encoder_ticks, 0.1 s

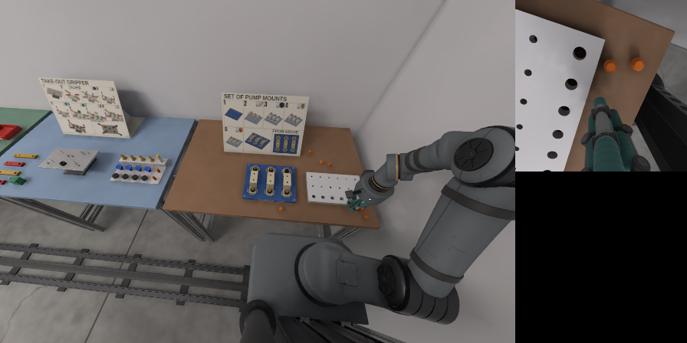R joints 97 -88 27 128 -7 29 13, 331 -202 893, 1 0 -100, -50 -87 0, 13. Torso joints 766. Base. Head 5 56. Camera 11 175 1588, 56 5 -83, 9 -100 0
3153,1047,2353,3504,1966,2376,2198,13,766,0,0,2048,2104,2685

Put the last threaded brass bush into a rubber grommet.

3096,1037,2317,3487,1949,2438,2182,0,766,0,0,2048,2103,2685
